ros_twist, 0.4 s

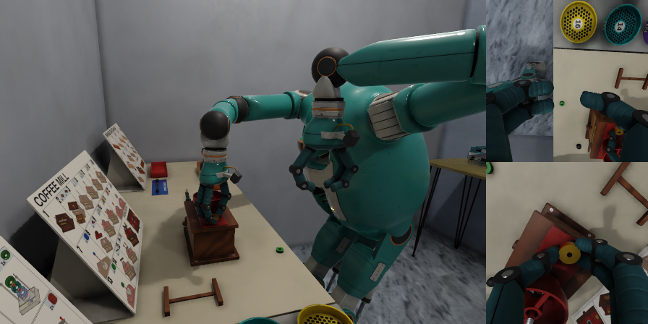R 504 133 129, 1 1 -100, 80 61 2, 18, tips 0 -17 146, 12 18 146, -12 18 146. L 327 342 253, 0 0 -100, 100 1 0, 28, tips 0 23 129, 12 -22 130, -12 -22 130. Base. Camera 631 816 442, -28 -93 -24, -96 28 2

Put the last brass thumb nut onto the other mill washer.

right_twist: {linear: {x: -0.001, y: 0.005, z: -0.003}, angular: {x: 0.02, y: 0.00, z: -1.64}}
right_gripper: {position: 0.002}
right_thumb: {thumb_x: 0.000, thumb_y: 0.003, thumb_z: -0.002}
right_index: {index_x: 0.000, index_y: -0.001, index_z: -0.002}
right_middle: {middle_x: 0.000, middle_y: -0.004, middle_z: -0.001}
left_twist: {linear: {x: 0.000, y: 0.000, z: 0.000}, angular: {x: 0.00, y: 0.00, z: 0.00}}
left_gripper: {position: 0.028}
left_thumb: {thumb_x: 0.000, thumb_y: 0.000, thumb_z: 0.000}
left_index: {index_x: 0.000, index_y: 0.000, index_z: 0.000}
left_middle: {middle_x: 0.000, middle_y: 0.000, middle_z: 0.000}
cmd_vel: {linear: {x: 0.000, y: 0.000}, angular: {z: 0.000}}
